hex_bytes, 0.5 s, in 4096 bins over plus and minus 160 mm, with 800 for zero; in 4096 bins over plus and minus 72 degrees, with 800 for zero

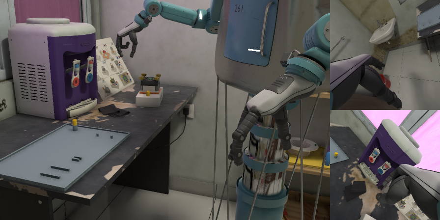R -159 200 1384, -1 100 1, -99 -2 16, 16, tips 15 25 124, 15 69 126, 7 44 74. L 177 241 531, 0 100 0, 90 0 43, 96, tips 15 12 123, 21 -106 124, 4 -106 125. Base. Camera 1163, 1 31 95, 100 -2 0

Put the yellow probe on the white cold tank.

D61A4D8AD80780275FD4F800800800800800800800800800800800800800800800000800800800800800800800800800800800800
